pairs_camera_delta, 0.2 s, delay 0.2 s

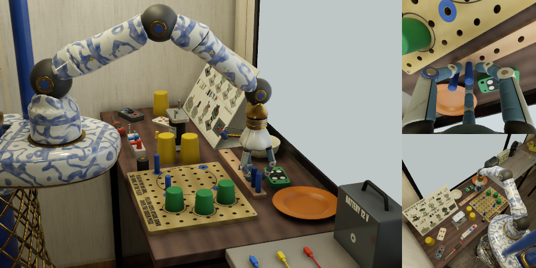R 153 116 1659, -1 92 39, 67 -28 68, 30, tips 0 -23 146, 20 11 146, -20 12 146. Base. Camera 799, 0 -92 -38

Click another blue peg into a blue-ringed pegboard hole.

position x=-1 y=+10 z=+4 rotation rx=+0.0 ry=+0.1 rz=-0.3 grip=+1 thumb thumb_x=+0 thumb_y=+0 thumb_z=+0 index index_x=+0 index_y=+0 index_z=+0 middle middle_x=+0 middle_y=+0 middle_z=+0 | base forward=+0 left=+0 turn_left=+0.0
